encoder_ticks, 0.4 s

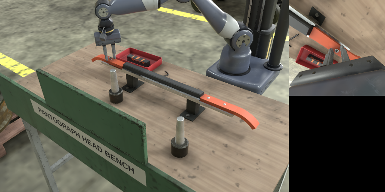R joints 42 53 41 0 86 -96, 509 -405 113, -1 0 -100, 81 -59 -1, 24. Torso joints 443. Base. Camera 1292 498 744, -60 -54 -59, -64 76 -5
2526,2652,2515,2045,3032,954,24,443,0,0,2048

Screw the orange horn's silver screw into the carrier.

2526,2654,2521,2044,3023,893,24,443,0,0,2048
